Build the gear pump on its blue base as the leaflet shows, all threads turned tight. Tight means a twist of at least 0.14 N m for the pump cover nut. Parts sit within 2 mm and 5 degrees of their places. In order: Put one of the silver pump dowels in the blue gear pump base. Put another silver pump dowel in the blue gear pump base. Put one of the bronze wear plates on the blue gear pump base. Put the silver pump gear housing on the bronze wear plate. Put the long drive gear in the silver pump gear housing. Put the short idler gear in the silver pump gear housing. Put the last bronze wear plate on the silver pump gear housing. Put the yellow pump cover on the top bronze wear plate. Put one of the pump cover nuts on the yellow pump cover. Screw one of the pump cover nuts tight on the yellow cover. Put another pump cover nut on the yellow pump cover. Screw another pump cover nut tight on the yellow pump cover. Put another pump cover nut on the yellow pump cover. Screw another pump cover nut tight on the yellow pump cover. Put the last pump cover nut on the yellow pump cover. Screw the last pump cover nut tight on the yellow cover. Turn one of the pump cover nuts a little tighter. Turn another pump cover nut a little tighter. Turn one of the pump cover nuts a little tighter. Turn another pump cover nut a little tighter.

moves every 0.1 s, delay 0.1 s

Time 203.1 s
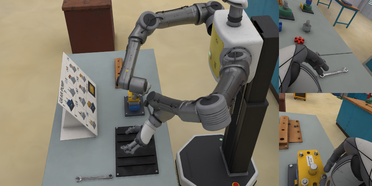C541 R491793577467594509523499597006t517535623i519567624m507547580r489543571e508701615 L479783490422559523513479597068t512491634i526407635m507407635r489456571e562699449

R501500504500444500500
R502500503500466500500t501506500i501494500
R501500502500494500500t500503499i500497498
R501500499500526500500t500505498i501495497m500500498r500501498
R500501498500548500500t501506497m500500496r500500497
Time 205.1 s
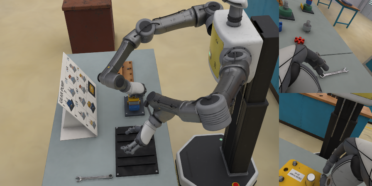C541 R491793576486594530589499545003t517537622i519565624m507547573r489544564e506716618 L479783489422559523513479597068t512491634i526407635m507407635r489456571e562699449

R504498505501438501500m499500506r500500506
R504499505500438501500
R502499505500438500500t500503500i500497500m500500503r500500503
R502500504501438500500t501506500i500495500m500500502
R501501504501444500500i500495500
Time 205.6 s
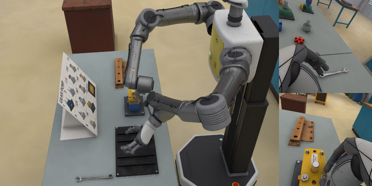C541 R491794577466594501500499600002t517538623i519565624m507547580r489544571e508697616 L479783490422559523513479597068t512491634i526407635m507407635r489456571e562699449

R502500503501466500500t501502500i501494500
R502499502500494500500t500503499i500497499
R501500499500526500500t501506498i501495497m500500498r500500498
R500501498500549500500m500500497r500500497
R500501497500560500500t501507498i501495498m500500496r500500497
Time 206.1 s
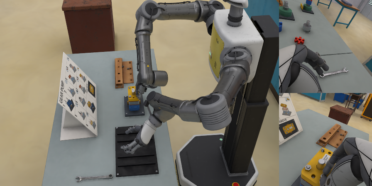C541 R491793577466594503505498600000t518540622i519562624m507547578r489544570e508698615 L479783490422559523513479597068t512491634i526407635m507407635r489456571e562699449

R499501498500562500500t501508498i501494498m500500497r500500497
R499501498499561500500i501492497m500500497r500500497
R498501499499561500500t501508497i501491496m500500497r500500497
R498501500499561500500t501509496m500500497r500500497
R498502501500561500500t501510496i502490495m500500497r500501497
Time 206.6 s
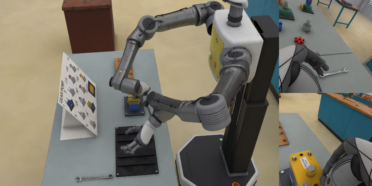C541 R491793576487594532591498542000t518540623i519563624m507547573r489544565e506717617 L479783490422559523513479597068t512491634i526407635m507407635r489456571e562699449

R498502501500561501500t501511496i502489495m500500497
R498501502500556501500t501508497i502492497
R499498502499536500500t500502499i500498499m500500501r500499501
R500497502499515499500t500499500i500501500m500500502e498501514
R501496502i499501500
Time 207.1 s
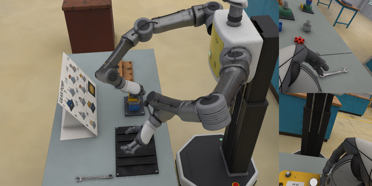C541 R490793576512594532595498469000t518540623i519563624m507547572r489544564e502724632 L479783490422559523513479597068t512491634i526407635m507407635r489456571e562699449

R502497501500501500500i500502500
Rt499496500i499503500m500500502r500500502
Rt499494500i499505500m500500505r500500505
Rm500500506r500500505
Ri500502500m500500505r500500504
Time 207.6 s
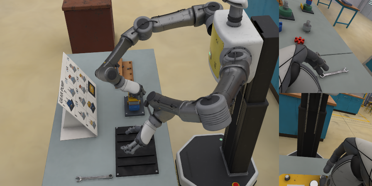C541 R490793576513594532595498468006t517535623i518567624m507547576r489543567e502723632 L479783490422559523513479597068t512491634i526407635m507407635r489456571e562699449

Rr500500503
hold
Rm500500501
Rt500500499
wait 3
R503500501500476501500i500498499
R504500501499451501500t500501500i500497499
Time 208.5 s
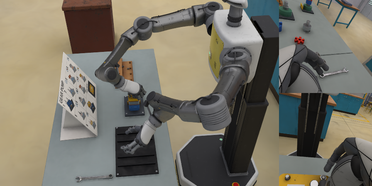C541 R490793577512594532596498471008t517533622i518568624m507547580r489543571e503723630 L479783490422559523513479597068t512491634i526407635m507407635r489456571e562699449

R506498499500439500500t500504499i501495498m500500498r500500498
R506498501501438500500t500500501i500499500m499500500r500500501
R505498503501438501500t500500501i500501501m500500501r500500501
R503498505501437501500r500500501
R503499505501438500500
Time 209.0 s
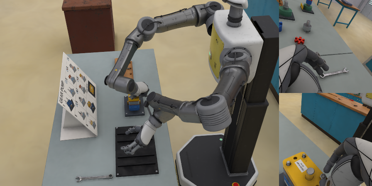C541 R491793576474594522564499577006t517534623i519567624m507547580r489543572e507709615 L479783490422559523513479597068t512491634i526407635m507407635r489456571e562699449

R503500505501438500500t500502500i500498500
R502501504501438500500t501506500i500494500e504463503
R501501504500442500500e503466507
R501500503500463500500t501506500i501494500
R501499502500491500500t500502499i500497498
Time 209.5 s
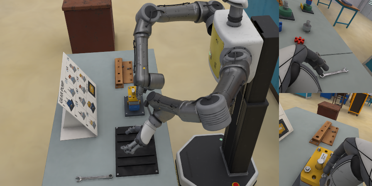C541 R491794577466594492472499596000t518539623i519563625m507547580r489543572e509692617 L479783490422559523513479597068t512491634i526407635m507407635r489456571e562699449

R501499499501523500500t500506497i501494496m500500498r500500498
R501500498501547500500t501506497m500500497r500500497
R500501497500559500500i501495498m500500496r500500497
R499501497499561500500t500506498i501494498m500500496r500500497
R499501498499561500500t500506498i501493497m500500497r500500497
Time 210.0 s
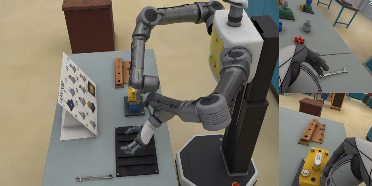C541 R491794576470594517545498589000t518540622i519563624m507547576r489543568e508706614 L479783490422559523513479597068t512491634i526407635m507407635r489456571e562699449

R498501499500561500500t500507498i501492497m500500497r500500497
R498501500500561500500t501508497i502491496m500500497r500500497
R498501500500561501500
R497501501499560501500t501510496i502490495m500500497r500501497
R497501502499557500500t501507497i501492496r500501498
